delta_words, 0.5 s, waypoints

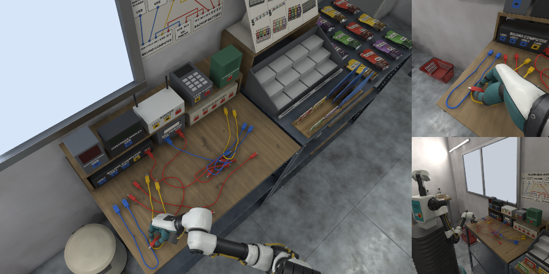R -129 1113 225, -33 84 -44, -78 2 63, 0, tips 15 36 124, 16 57 126, 7 45 63, -10 42 56, -22 41 51. Base. Camera 1967, 4 86 51, 100 -5 0

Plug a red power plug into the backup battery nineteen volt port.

R right 15 up 52 away 18 tipaway 1 cw 11 tipright 11 close 1t503527488i505473487m500500500r500500500l500500500 B500500500
